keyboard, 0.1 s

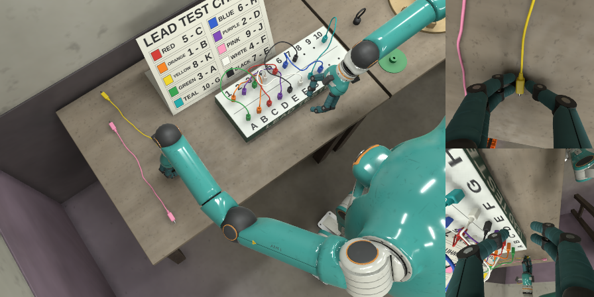R 274 1232 570, -41 90 -15, 33 0 -94, 35, tips 0 -27 145, 12 26 147, -12 26 147. L -152 1334 386, 0 100 -7, 71 5 71, 16, tips 0 17 144, 12 -16 147, -12 -15 147. Base. Camera 1351, 0 95 32, 100 0 0

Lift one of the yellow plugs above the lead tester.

R> x1 L> x6 thumb 0 -1 0 index 0 2 0 middle 0 2 0
